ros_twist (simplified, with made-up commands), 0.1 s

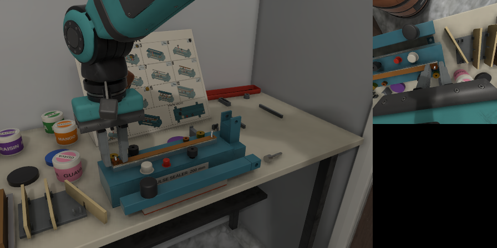R 513 316 79, 0 0 -100, -23 97 0, 21. Camera 33 313 379, 86 -24 -45, -27 -96 0

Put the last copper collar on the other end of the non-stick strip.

twist: {linear: {x: 0.026, y: -0.066, z: 0.073}, angular: {x: 0.00, y: 0.00, z: 0.00}}
gripper: {position: 0.021}
